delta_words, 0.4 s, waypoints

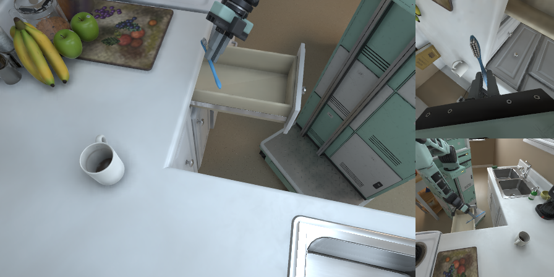R 4 565 524, -49 68 -55, 73 66 16, 11. Camera 861, -1 90 44, 100 1 0

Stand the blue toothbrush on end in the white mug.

R left 81 up 63 near 83 tipaway 19 ccw 7 tipleft 21 close 10
